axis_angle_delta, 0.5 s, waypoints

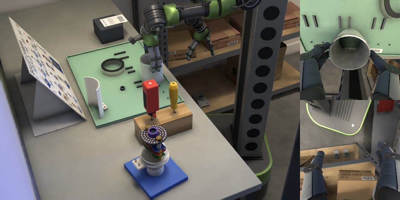R 115 -246 655, 6 15 -99, 91 40 12, 126, tips 0 -75 146, 12 74 147, -12 74 147. L 355 236 953, 0 1 -100, 32 -95 -1, 91, tips 0 54 145, 12 -54 147, -12 -54 147. Base. Camera 298 1639 1902, 4 -77 -63, -100 -1 -4

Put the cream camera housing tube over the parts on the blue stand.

right position: 0.0 0.0 0.0; index: 0.0 0.0 0.0; middle: 0.0 0.0 0.0
left gripper: 6.6; thumb: 0.0 -3.5 -0.5; index: 0.0 2.9 -0.2; middle: 0.0 2.9 -0.2
base: 0.0 0.0 0.0
